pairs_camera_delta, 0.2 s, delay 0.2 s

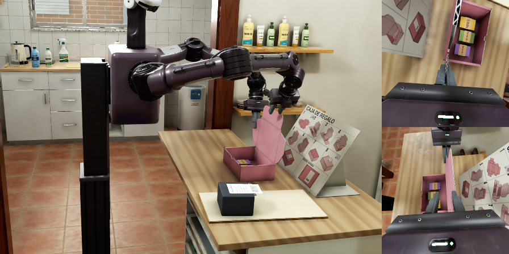R 346 -67 1731, -17 55 82, 97 -5 23, 30. L 302 -5 1968, -1 100 -10, -94 -4 -33, 2. Base. Camera 1583, 4 -96 -29

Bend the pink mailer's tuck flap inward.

R: position x=-1 y=-1 z=+1 | L: position x=-12 y=+0 z=-1 rotation rx=+1.3 ry=+1.6 rz=-5.5 grip=-2 | base forward=+0 left=+0 turn_left=+0.0
